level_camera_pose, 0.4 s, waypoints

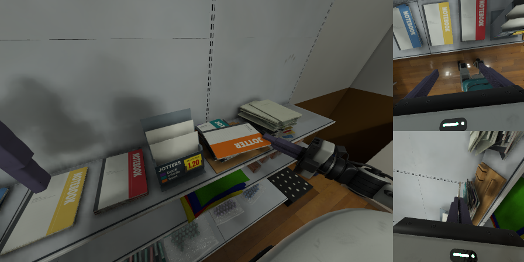R 260 312 378, -72 -1 70, 2 100 3, 5. L -270 153 68, 0 100 0, 88 0 47, 128. Base. Head -28 36. Camera 417, 0 59 81, 100 0 0
R565578344428499570502600503005 L433538267500600500588500547128 B500500500 E500500

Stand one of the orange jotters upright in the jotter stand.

R564562340411491544507594534000
